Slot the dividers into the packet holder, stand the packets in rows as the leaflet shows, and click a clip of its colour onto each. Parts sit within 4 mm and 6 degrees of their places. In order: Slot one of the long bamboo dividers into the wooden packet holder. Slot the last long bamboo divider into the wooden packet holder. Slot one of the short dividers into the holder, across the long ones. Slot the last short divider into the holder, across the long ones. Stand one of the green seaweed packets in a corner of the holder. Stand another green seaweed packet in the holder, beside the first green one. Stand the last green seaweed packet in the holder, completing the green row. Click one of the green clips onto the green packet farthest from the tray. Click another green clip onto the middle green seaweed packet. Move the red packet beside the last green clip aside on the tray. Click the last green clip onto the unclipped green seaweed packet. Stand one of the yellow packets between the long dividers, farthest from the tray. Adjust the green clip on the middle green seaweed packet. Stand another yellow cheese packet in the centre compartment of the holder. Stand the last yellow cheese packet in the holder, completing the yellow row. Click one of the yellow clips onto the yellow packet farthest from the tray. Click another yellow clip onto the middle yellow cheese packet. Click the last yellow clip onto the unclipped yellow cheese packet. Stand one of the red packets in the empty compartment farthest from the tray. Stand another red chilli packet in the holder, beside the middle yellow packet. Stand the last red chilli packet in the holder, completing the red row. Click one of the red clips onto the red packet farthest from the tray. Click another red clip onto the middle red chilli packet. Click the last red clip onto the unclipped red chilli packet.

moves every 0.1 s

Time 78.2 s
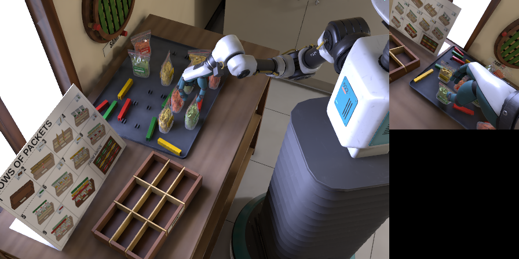C555 R498771476493597475402499521030t516525624i524570625m506569625r490540567l478539560e593763506

R502504500500502500500
R503509501500504500500
R502514501
R501516500
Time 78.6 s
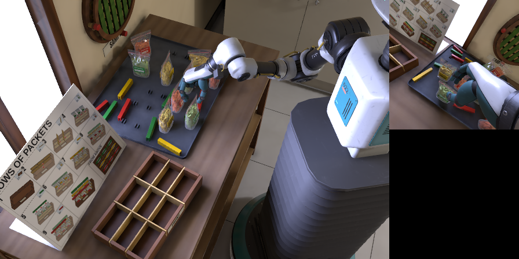C555 R499774477493597475403499524030t516525624i524570625m506569625r490540567l478539560e595765504

R500516499
R500513498
R500508499
hold
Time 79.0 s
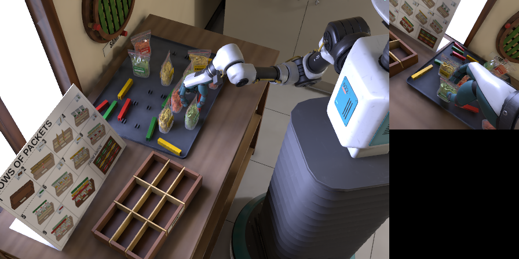C555 R499780477493597475403499524030t516525624i524570625m506569625r490540567l478539560e598766501

R500499499
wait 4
R500498499
hold
hold
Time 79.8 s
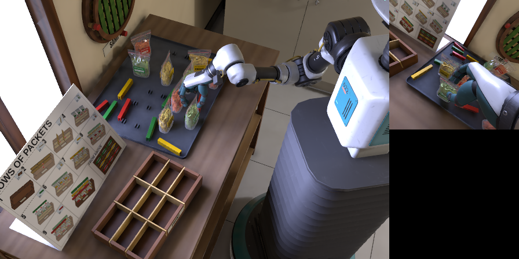C555 R499780477493597475403499524030t516525624i524570625m506569625r490540567l478539560e598766501

hold
Rt500506501i498496500m498496501
Rt500509500i498492498m498492497
Rt500510500i498492498m498492497
Rt501512498i499492498m499492497
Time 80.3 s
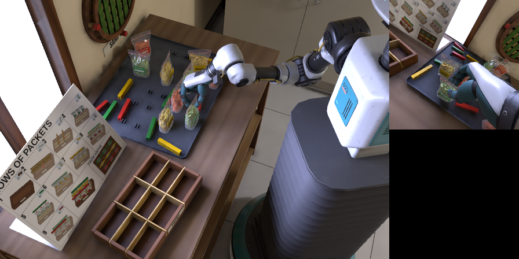C555 R499780477493597475403499524013t516534624i522562623m504561623r490540567l478539560e598766501

Rt502512498i500494499m500493497
Rt502512497i500494499m500493497
Rt502509498i500494498m501493497
Rt502512496i499493497m500494497
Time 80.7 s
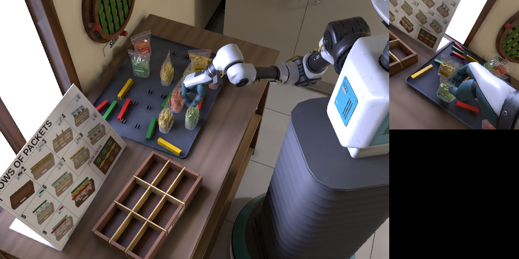C555 R499780477493597475403499524000t517542623i522557623m504554620r490540567l478539560e598766501

Rt501513496m500494497
Rt500515494m500493496
Rt500517493
Rt500519491
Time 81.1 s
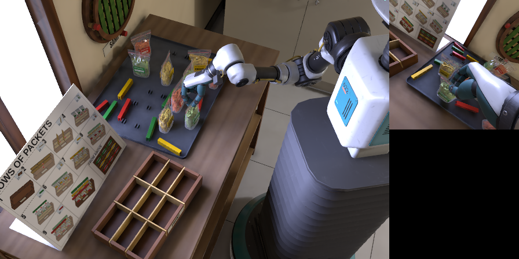C555 R499780477493597475403499524000t517544623i521558623m504554620r490540567l478539560e598766501

Rt500520490m501493495
R500494499
R500487499
R500477499
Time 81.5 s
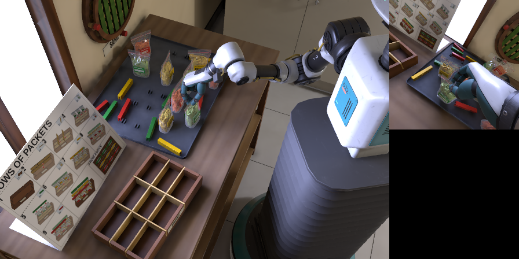C555 R499777477492597475403499524000t517545622i521559623m504554620r490540567l478539560e597766502

R500471499
R500466499
R500464499
R500466499
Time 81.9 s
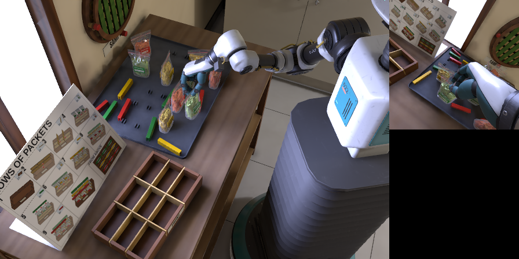C555 R499764477492597475403498524000t518545622i521559623m504554620r490540567l478539560e591761509

R500471498
R500481498
R500490498
hold
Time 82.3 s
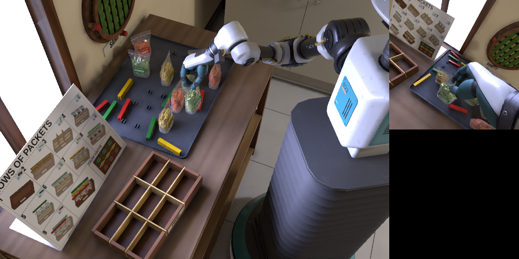C555 R499758477492597475403499524000t518545622i521559623m504554620r490540567l478539560e587756514

hold
hold
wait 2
R500499498 B502502508
B504504522
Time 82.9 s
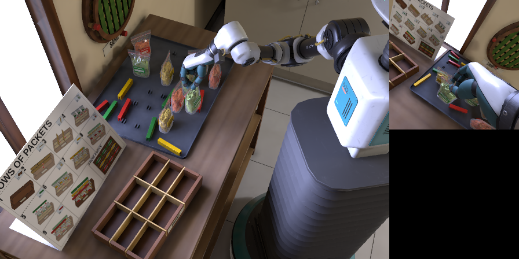C555 R498758477493597475403499523000t518545622i521559623m504554620r490540567l478539560e586756514

B507507538
R498499496501500500500 B509510552
B512513564
B513515572
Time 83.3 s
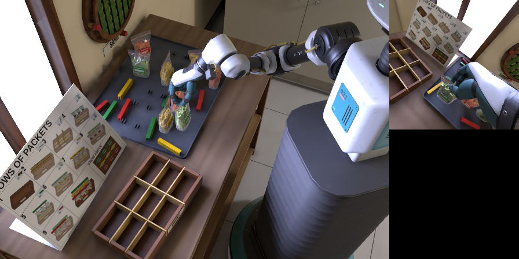C555 R489758456496597474400499510000t518545622i521559623m504554620r490540567l478539560e570757503

B514515575
B513515574
B512514568
B511512560
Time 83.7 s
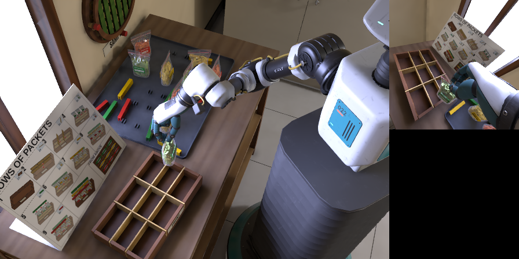C555 R479758421502597475401499489000t518545622i521559623m504554620r490540567l478539560e550757485

B509509548
B506506532
B503503516
hold
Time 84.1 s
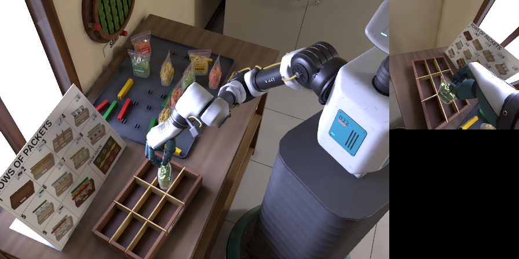C555 R477758404504597475402499479000t518545622i521559623m504554620r490540567l478539560e541757476

hold
hold
hold
hold
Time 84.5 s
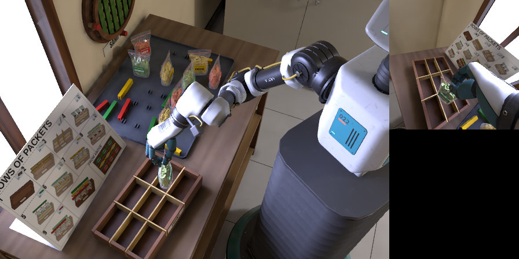C555 R478758405504597475402499479000t518545622i521559623m504554620r490540567l478539560e541757475

R491498491500504501500
R481497484500507501500
R471497475500511501500
R464497470500514501500
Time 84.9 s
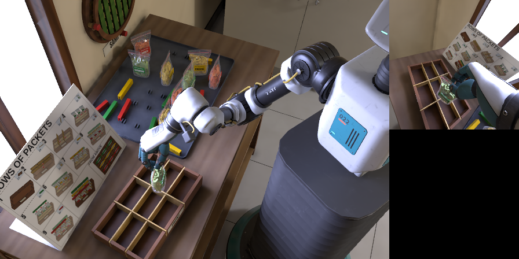C555 R471757400501597474401497488000t518545622i521559623m504554620r490540567l478539560e541765454

R460497466500516502500
R459496465500516502500
R458495465500516502500
R459495466501516503500
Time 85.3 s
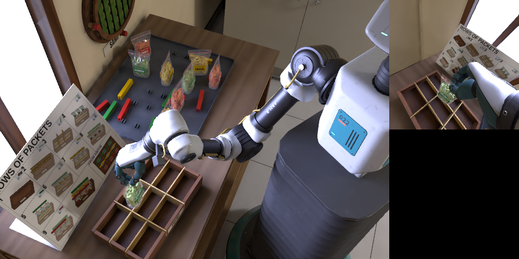C555 R456757388495596474400497506000t518545622i521559623m504554620r490540567l478539560e537763422

R461497468501516503500
R467500472500514503500
R478509482500510502500
R490516492
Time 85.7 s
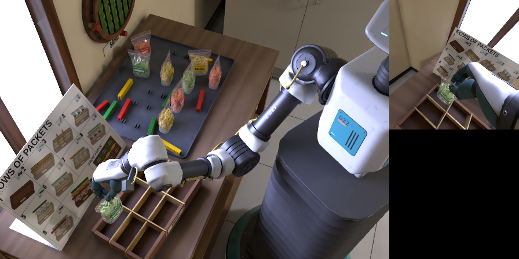C555 R440758376487596476404494527000t518545622i521559623m504554620r490540567l478539560e533755408

R498514498
hold
hold
hold
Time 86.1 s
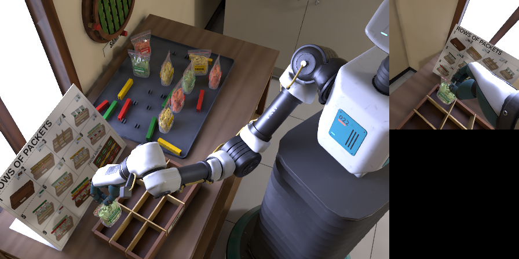C555 R439762375487596476404493528000t518545622i521559623m504554620r490540567l478539560e534756408

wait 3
R502498500
hold
R502498500
hold
hold
R504501502499497502500
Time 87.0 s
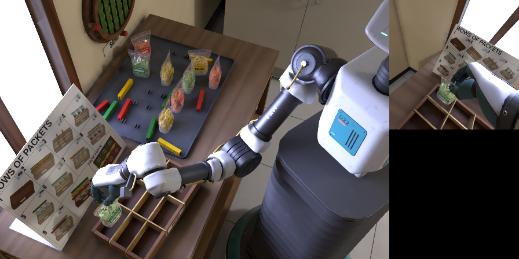C555 R439762375487596477404493528000t518545622i521559623m504554620r490540567l478539560e534756408

R505505503498494504500
R505509503
R503509500
R502510499
